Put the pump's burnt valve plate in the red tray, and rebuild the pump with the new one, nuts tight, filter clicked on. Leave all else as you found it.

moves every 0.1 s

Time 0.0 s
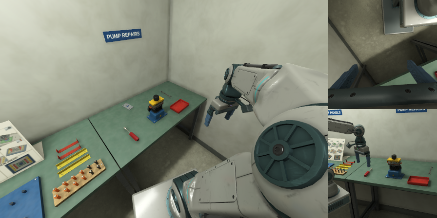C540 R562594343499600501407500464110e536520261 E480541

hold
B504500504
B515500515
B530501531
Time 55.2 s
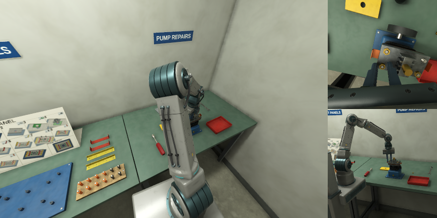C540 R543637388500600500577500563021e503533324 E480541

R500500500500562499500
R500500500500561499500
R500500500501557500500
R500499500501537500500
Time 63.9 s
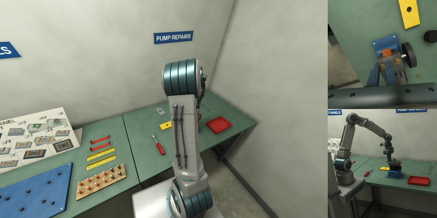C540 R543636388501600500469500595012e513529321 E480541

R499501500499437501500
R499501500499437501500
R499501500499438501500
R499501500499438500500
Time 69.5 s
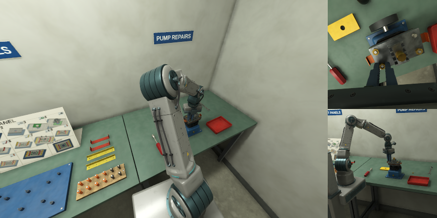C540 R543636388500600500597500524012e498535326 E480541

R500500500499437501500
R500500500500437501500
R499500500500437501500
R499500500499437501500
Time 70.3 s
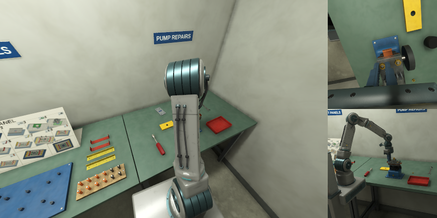C540 R543636388500600500459500591012e514529320 E480541

R499501500499437501500
R499501500499437500500
R499501500499437500500
R499501500499437501500
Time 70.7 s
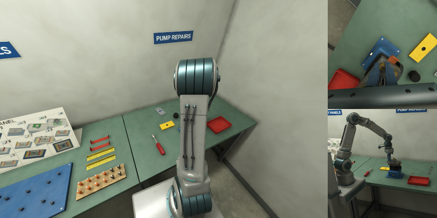C540 R543636388500600500404500527012e520528319 E480541

R499501500499437501500e508499499
R499501500499437500500
R499501500500441500500
R499501500500449501500
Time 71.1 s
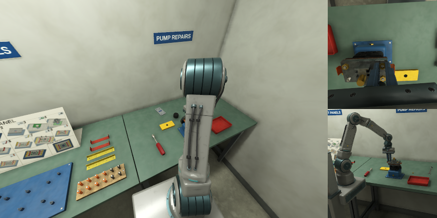C540 R543636388501600500417501444012e524527318 E480541

R500500500499464501500
R500499500499482500500
R499498500500495500500
hold
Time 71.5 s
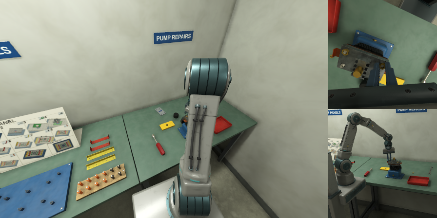C540 R543636387500600500439500420012e526527317 E480541

hold
hold
R500487500500503500500
R502474502500509500500
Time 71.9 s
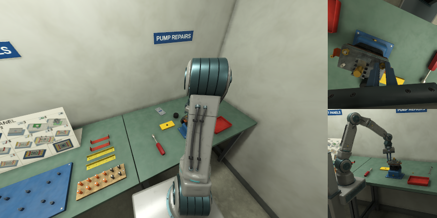C540 R543634387500600500438500421012e525527316 E480541

R508461508500522500500
R517459517500534500500
R527468528500544500500
R535482535500549500500
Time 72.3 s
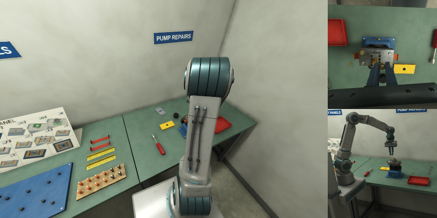C540 R549619394500600500412500453012e525527316 E480541

R540495540500552500500
R541504541500552499500
R541511540501551499500
R541517540501547499500
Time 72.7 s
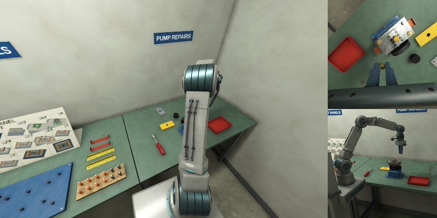C540 R565619410500600499403500523012e528537334 E480541

R540525539501535500500
R537533537501521500500
R532541532501509500500
R527547527
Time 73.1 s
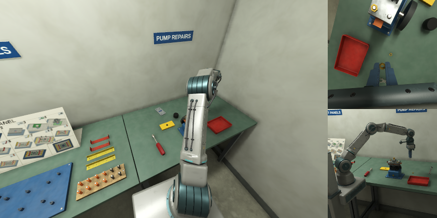C540 R579631425500600500417500555012e537555351 E480541

R522553522
R517557517
R512559512
R508559508
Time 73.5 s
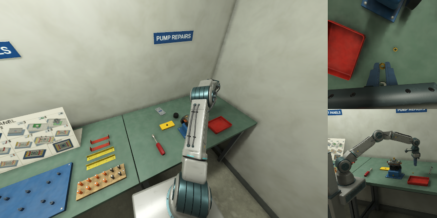C540 R587653432500600500417500555012e545571360 E480541

R505555505
R503548502
R501536501
R500524500
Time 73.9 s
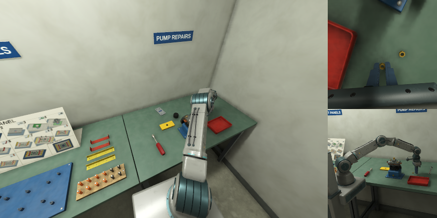C540 R588673434500600500417500555012e547582364 E480541

R500511500
R500504499
hold
hold
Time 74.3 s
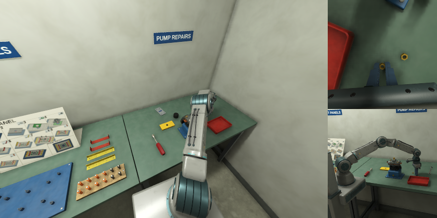C540 R588676434500600500417500555012e548584364 E480541

hold
R500501500
hold
R500502500
R500503500
hold
hold
R500500500
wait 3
R500500500500500500510
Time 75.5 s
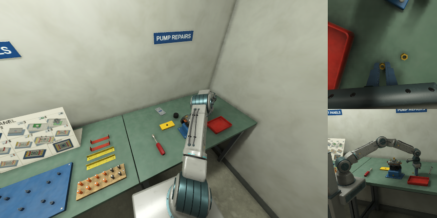C540 R588676434500600500417500555012e548584364 E480541

R500500500500500500509
hold
hold
R500495500500502500500
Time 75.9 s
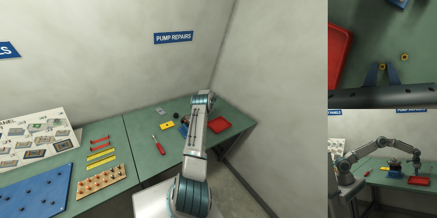C540 R588676434500600500417500555021e548584364 E480541

R500484500500506500500
R499469499500514500500
R497453497500527499500
R495443493500539499500
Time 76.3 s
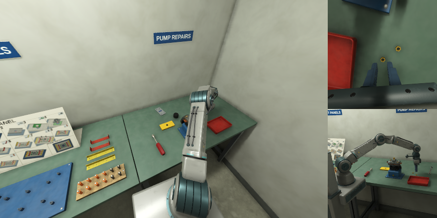C540 R588662433500600500434500575021e545578362 E480541

R491439488500548500500
R487443482500553500500
R483448476500555500500
R477455470500555500500
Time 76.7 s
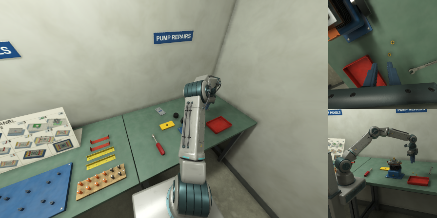C540 R582640425500600500502500600021e536562356 E480541

R473464463500555500500
R469473457500554499500
R466482453500552499500e455466469
R466490453500547500500e458472469
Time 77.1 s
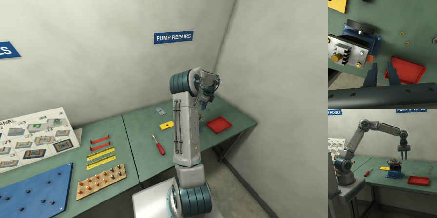C540 R570630408500600501569499573021e519546344 E480541

R471501459500537500500
R479511469499526500500
R489520484499514500500
R496521495499506500500
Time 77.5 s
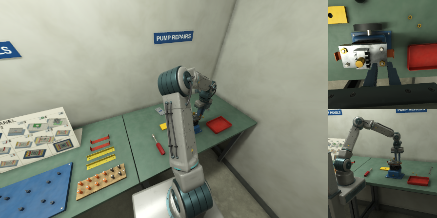C540 R563635397500600500588500547021e509541337 E480541

R500514500
hold
R500500499
hold
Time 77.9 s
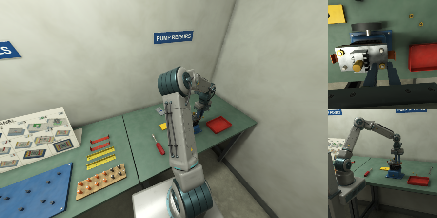C540 R563637397500600500588500547021e509542338 E480541

R500500500500500500479
hold
hold
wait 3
R500500500500476500500
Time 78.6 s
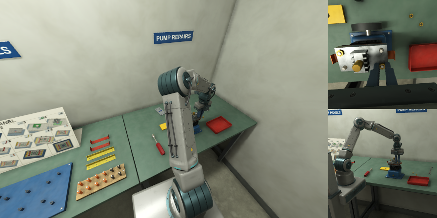C540 R563637397500600500589500546012e509542338 E480541

R500500500500451500500
R499500500500438501500
R499500500499437501500
R499500500499437501500
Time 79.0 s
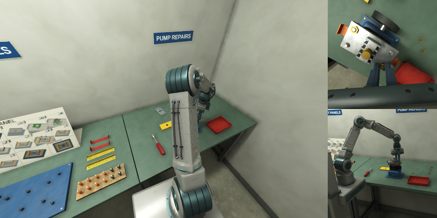C540 R563637397501600500533499594012e516538335 E480541

R499500500499437501500
R499500500499437501500
R499500499499437501500
R499500499499437501500
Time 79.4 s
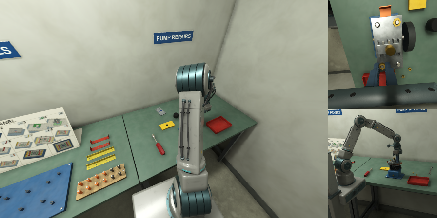C540 R563637397501600500448500586012e523535331 E480541

R499500499499437501500
R499500499499437501500
R499500499499437501500
R499500499499437501500
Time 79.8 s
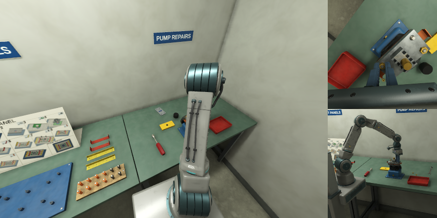C540 R563637397500600501401500515012e529534329 E480541

R499500499499437500500
R499500499499438500500e510499496
R499500499499438501500
R499500499499437501500
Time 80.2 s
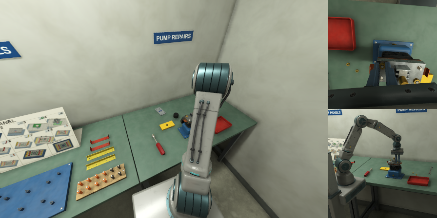C540 R563637397501600500425501434012e534533327 E480541

R499500499499437501500
R500500499499437501500
R500500499500441501500
R500500499500459500500
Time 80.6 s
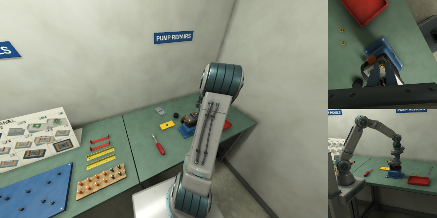C540 R563636397500600500501500400012e540533325 E480541

R500500500500479500500
hold
R500500500500498500510
R500500500500500500509
